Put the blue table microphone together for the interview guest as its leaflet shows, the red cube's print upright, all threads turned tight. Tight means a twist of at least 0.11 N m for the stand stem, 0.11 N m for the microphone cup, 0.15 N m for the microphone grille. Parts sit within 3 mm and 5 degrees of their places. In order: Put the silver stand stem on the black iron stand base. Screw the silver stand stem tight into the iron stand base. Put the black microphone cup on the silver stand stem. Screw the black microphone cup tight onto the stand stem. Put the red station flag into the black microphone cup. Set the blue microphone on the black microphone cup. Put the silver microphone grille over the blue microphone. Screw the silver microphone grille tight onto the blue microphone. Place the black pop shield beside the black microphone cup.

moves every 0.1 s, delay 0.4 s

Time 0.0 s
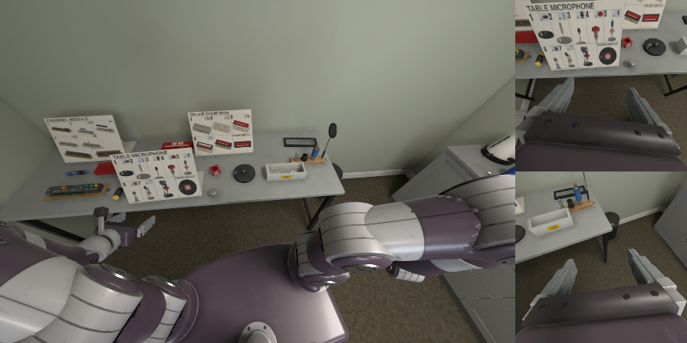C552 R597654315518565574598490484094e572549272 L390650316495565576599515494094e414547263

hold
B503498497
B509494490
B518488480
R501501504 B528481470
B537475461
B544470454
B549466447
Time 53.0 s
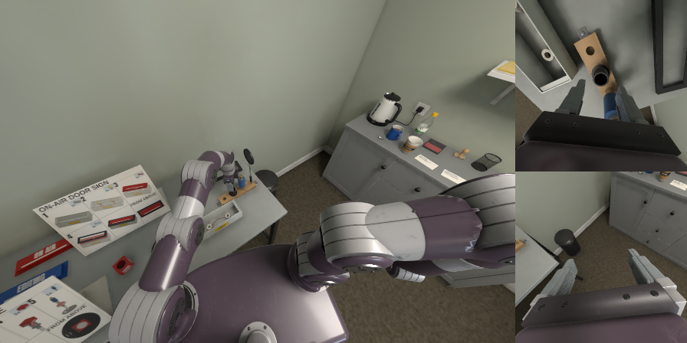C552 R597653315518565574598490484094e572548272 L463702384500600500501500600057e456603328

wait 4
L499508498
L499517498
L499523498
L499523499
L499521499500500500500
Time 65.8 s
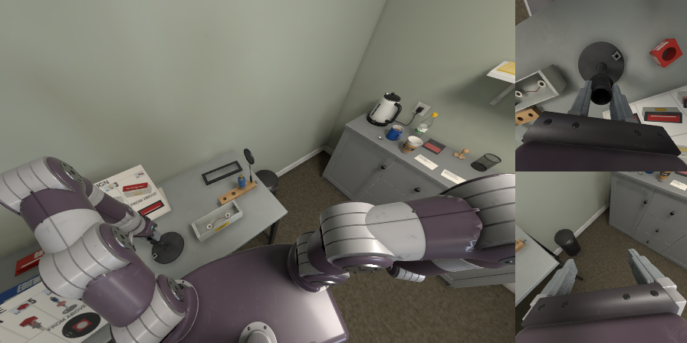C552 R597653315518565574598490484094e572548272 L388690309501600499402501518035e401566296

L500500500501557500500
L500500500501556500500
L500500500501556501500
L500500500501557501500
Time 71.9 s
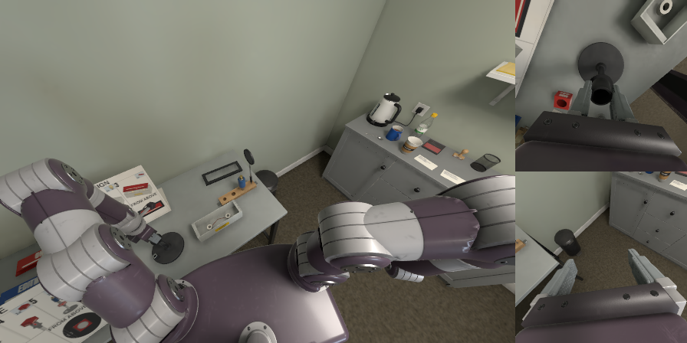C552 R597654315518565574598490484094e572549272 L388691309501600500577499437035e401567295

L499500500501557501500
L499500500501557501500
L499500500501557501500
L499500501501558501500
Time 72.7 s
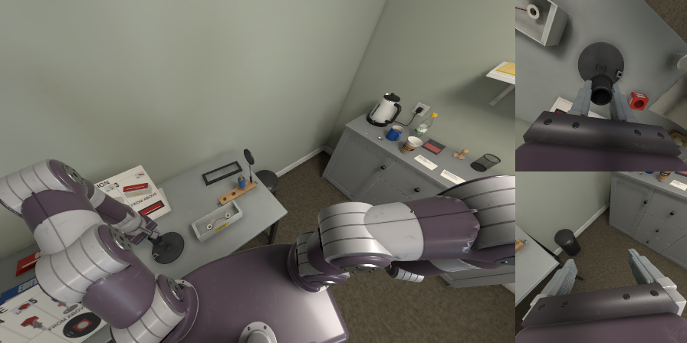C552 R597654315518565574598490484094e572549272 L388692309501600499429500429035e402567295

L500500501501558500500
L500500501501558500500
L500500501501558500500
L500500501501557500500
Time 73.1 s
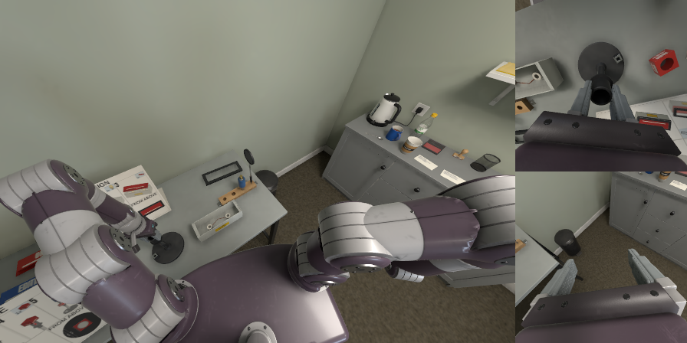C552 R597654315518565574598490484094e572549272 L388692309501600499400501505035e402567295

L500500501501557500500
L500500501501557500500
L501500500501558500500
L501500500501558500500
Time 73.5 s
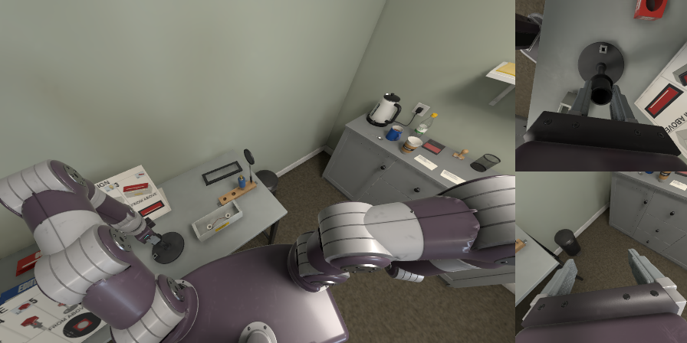C552 R597654315518565574598490484094e572549272 L388692309501600499437501578035e402567295

L501500500501554500500
L501500500501534500500
L500500500500513500500
hold
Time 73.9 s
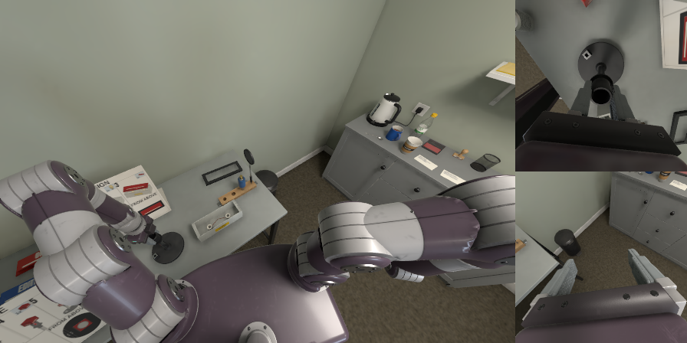C552 R597654315518565574598490484094e572549272 L388692309500600500515500599035e402567295

hold
L500500500501500500515
hold
hold
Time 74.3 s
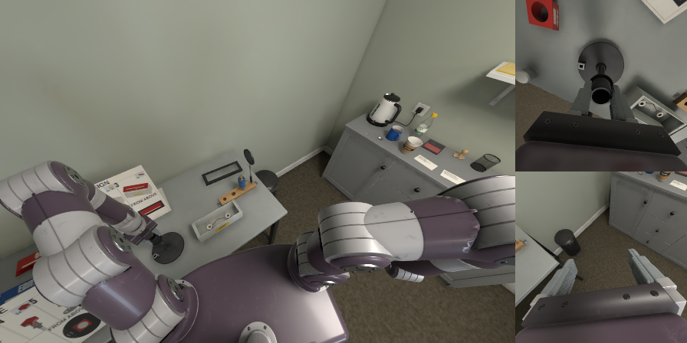C552 R597654315518565574598490484094e572549272 L388692309500600500554500584035e402567294

hold
L500499499500496500500
L500499499500476500500
L500499500500455500500
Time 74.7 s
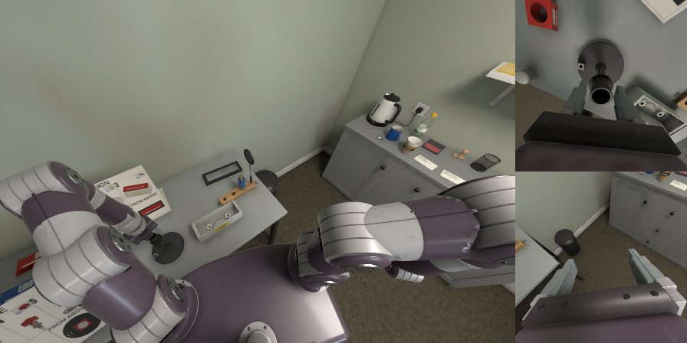C552 R597654315518565574598490484094e572549272 L388692309500600500554499584050e402567294

L500500500500445499500
L500500500500443499500
L500500500500442500500
L501499500500442500500
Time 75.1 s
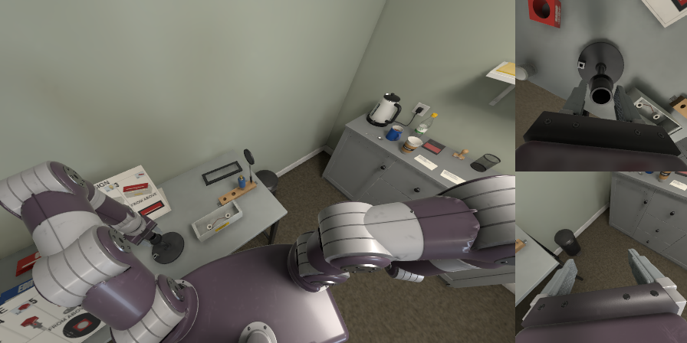C552 R597654315518565574598490484094e572549272 L388692309500600500533500594050e402567294

L501499499500443500500
L500499499500443499500
L500500500500443499500
L500500500500442499500
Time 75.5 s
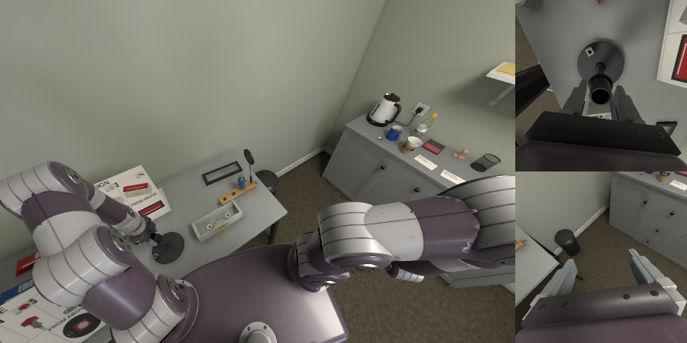C552 R597654315518565574598490484094e572549272 L388692309500600500453500588050e403567294

L500500500500442500500
L500499499500442500500
L500499499500443500500
L500499500501443499500
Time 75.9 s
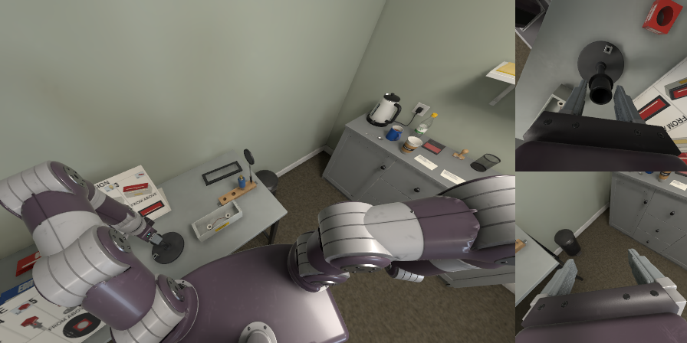C552 R597654315518565574598490484094e572549272 L388692309501600500403501525050e402567294

L500500500501442499500
L500500500500442500500
L500500499500443500500
L500499500500443499500
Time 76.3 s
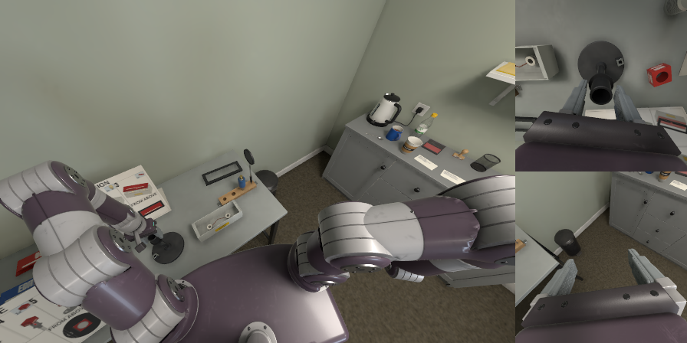C552 R597654315518565574598490484094e572549272 L388692309500600500417500445050e402567294

L500499500501442499500
L500499500500442500500
L500500499500443500500
Re499500500 L500500499500443500500e497499503
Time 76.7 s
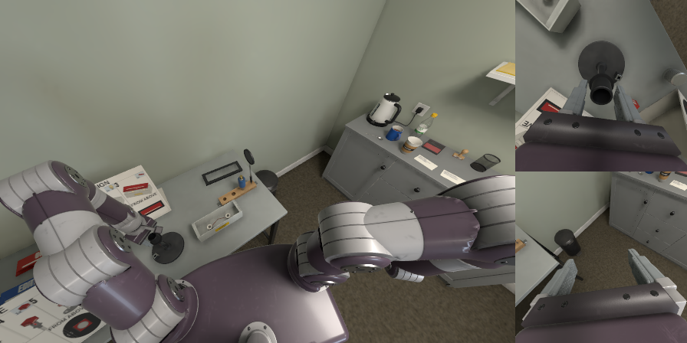C552 R597654315518565574598490484094e572549272 L388692309500600500485500401050e402567294

L500500499501442500500
L500500500501443499500
L501500500500443499500
L501499500500443500500
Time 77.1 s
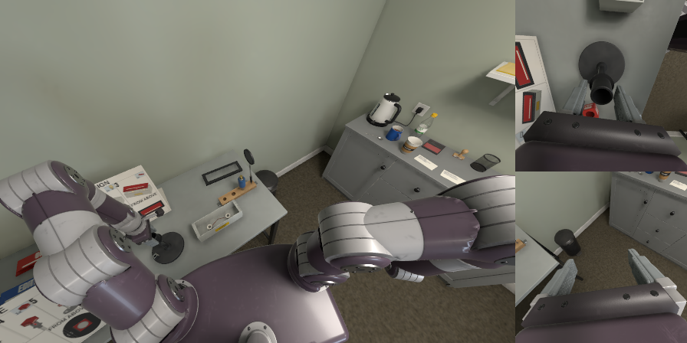C552 R597654315518565574598490484094e572549272 L388692309500600500564500423050e402567295

L500499499500442500500
L500499499500446500500
L500499500500466500500
L500500500500487500500
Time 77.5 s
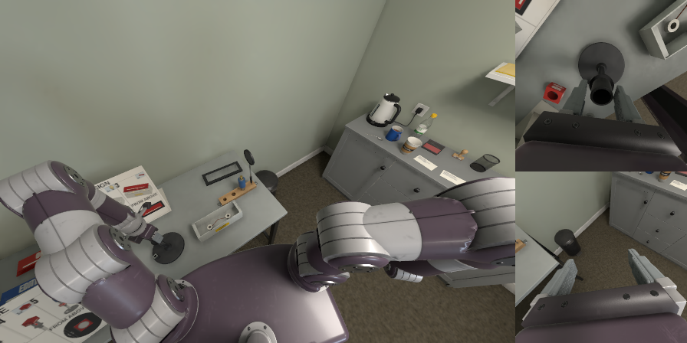C552 R597655315518565574598490484094e572550272 L388693309501600500600499495050e402568295

hold
L500500499500500500460
L500499500500500500460
L500499500500500500460
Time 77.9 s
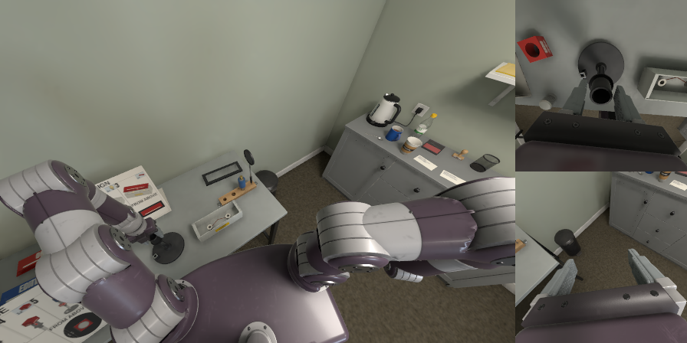C552 R597655315518565574598490484094e572550272 L388693309500600500584500554050e402568295

L500499500500501500490
L500499500501504500490
L500499500500523500490
L500499500500544500500
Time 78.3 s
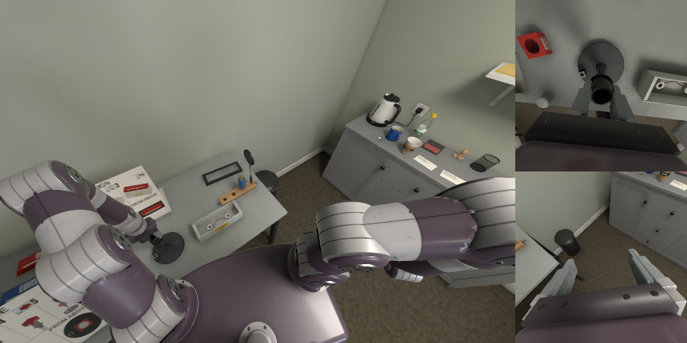C552 R597655315518565574598490484094e572550272 L388693309500600500584500555035e402568295

L500499499500556500500
L500499499500557500500
L500499500500557501500
L500499500500558501500
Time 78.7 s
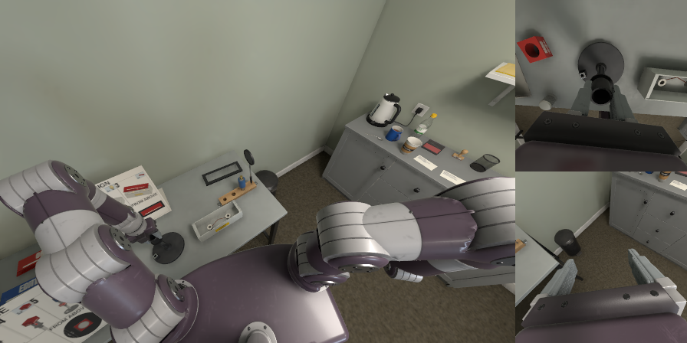C552 R597655315518565574598490484094e572550272 L388693309500600500594500535035e402568295

L499499500500558501500
L499499500500558501500
L499499500500557501500
L499499500501557501500
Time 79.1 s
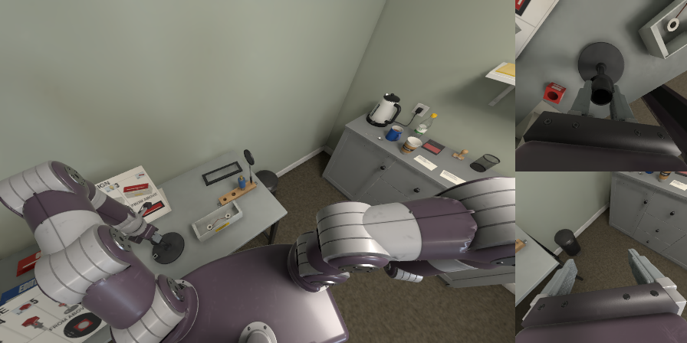C552 R597655315518565574598490484094e572550272 L388693309501600500589499454035e402568295

L499499500501558501500
L499499500501558501500
L499499500501557501500
L499499500501557501500
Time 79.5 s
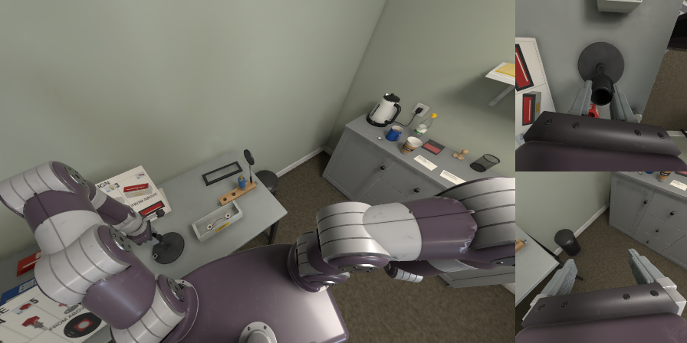C552 R597655315518565574598490484094e572550272 L388693309501600500526499403035e402568295

L499499500501558501500
L499499501501558501500
L499499501501558501500
L500499501501557501500
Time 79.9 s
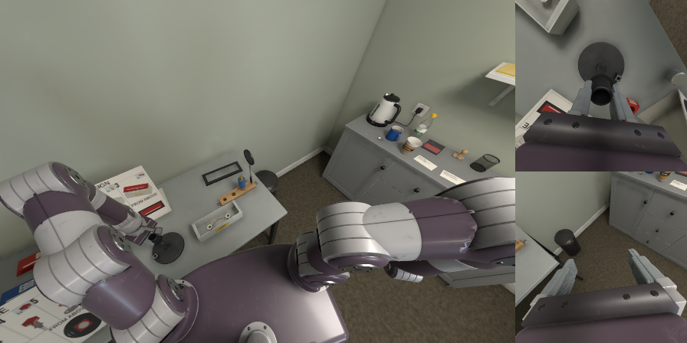C552 R597655315518565574598490484094e572550272 L388693309501600500446500416035e402568295

L500499501501557501500
L500499501501558501500
L500499501501558501500
L500499501501557501500
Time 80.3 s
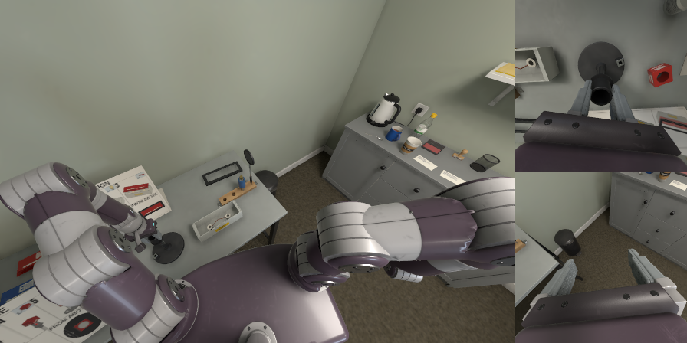C552 R597655315518565574598490484094e572550272 L388693309501600499401501485035e402568295

L500499500501557500500
L500499500501558500500
L500499500501558501500
L500499500501557501500
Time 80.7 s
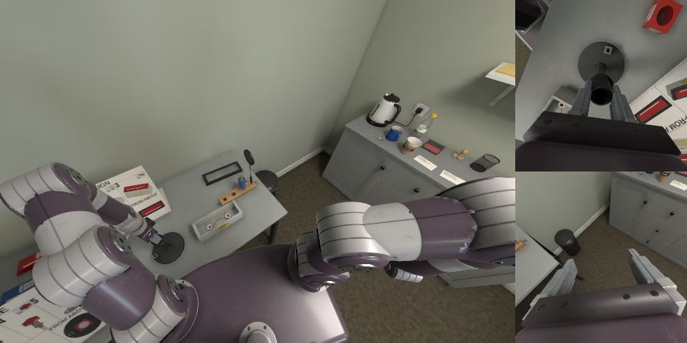C552 R597655315518565574598490484094e572550272 L388693309501600499422501563035e403569295

L500499500501557500500
L500499500501554500500
L500499500501534500500
L500499500501513500500
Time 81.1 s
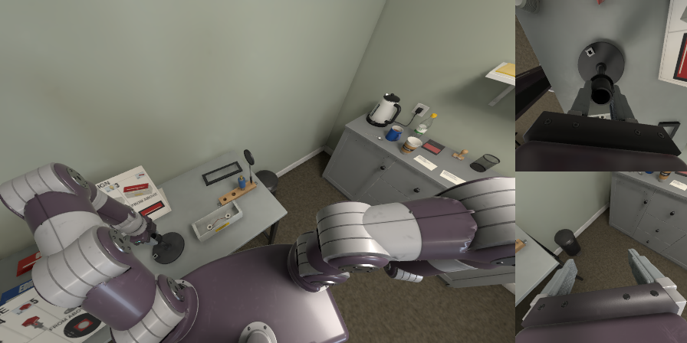C552 R597655315518565574598490484094e572550272 L388693309500600499494501600035e403569294

hold
hold
L500499500501500500515
hold
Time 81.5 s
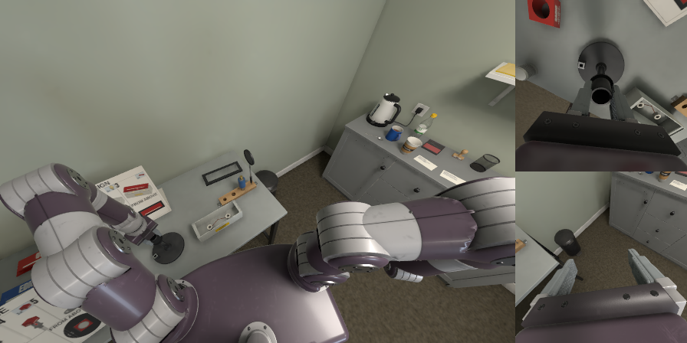C552 R597655315518565574598490484094e572550272 L388693309501600500553500585035e403569294

hold
hold
L500500500500496500500
L500500500500477500500
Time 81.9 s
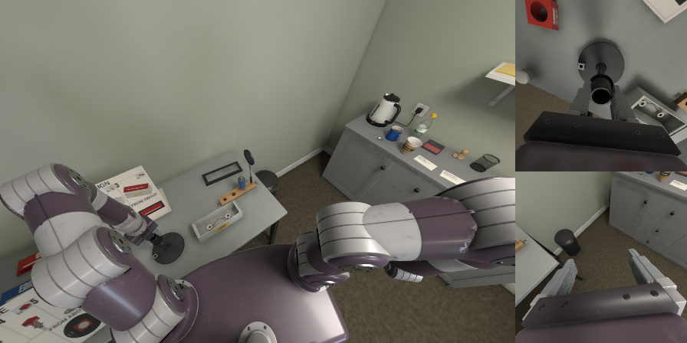C552 R597655315518565574598490484094e572550272 L388693309500600500553500585050e403569294

L500499500500456500500
L501499499500445500500
L501499499500442499500
L500500499500442499500
